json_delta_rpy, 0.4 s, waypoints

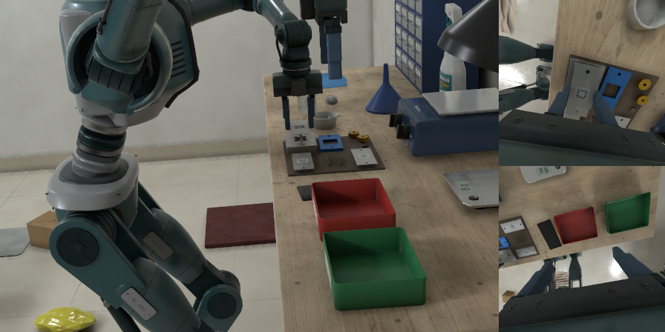R 411 -284 294, 0 0 -100, 0 -100 0, 110. L 376 148 64, -1 0 -100, 100 1 -1, 43. Base. Camera 292 -1444 549, -2 94 -34, 100 0 -8

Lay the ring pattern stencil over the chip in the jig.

{"right": {"position": {"x": 0.1, "y": 0.0, "z": 0.0}}, "left": {"position": {"x": 0.7, "y": -0.8, "z": -13.2}, "rotation": {"roll": -0.1, "pitch": -0.1, "yaw": 0.0}, "grip": 0.37}, "base": {"forward": 0.0, "left": 0.1, "turn_left": 0.0}}
